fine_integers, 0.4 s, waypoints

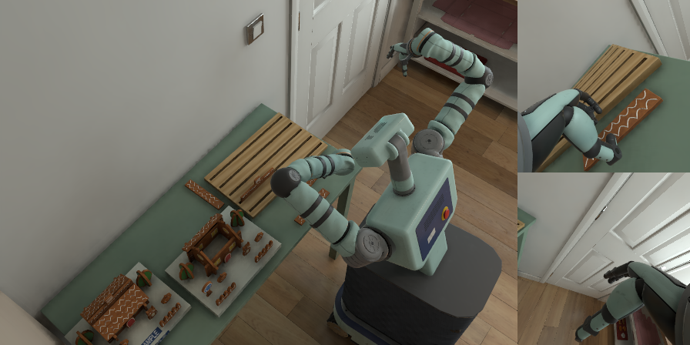R 379 -412 294, 0 0 -100, 87 -50 0, 81, tips 13 -10 103, 18 89 104, 3 90 105. L 460 -23 28, 7 0 -100, -100 3 -7, 25, tips 13 -13 91, 13 -66 91, 5 -36 62. Base. Camera -49 936 1647, 35 -43 -83, -81 -58 -4
37854,-41161,29436,-27198,-15698,-35,8060,1261,-1026,10333,1782,8898,10428,340,8953,10527,46004,-2265,2839,-21513,22196,-763,2513,1273,-1328,9068,1319,-6570,9125,515,-3631,6183,0,0,0

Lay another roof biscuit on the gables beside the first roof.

37878,-41191,29410,-27197,-15692,-25,8060,1259,-1023,10334,1784,8896,10429,337,8950,10528,45901,-2180,-106,-21515,22202,-753,2447,1270,-1322,9069,1300,-6572,9117,517,-3632,6194,-7,13,-1
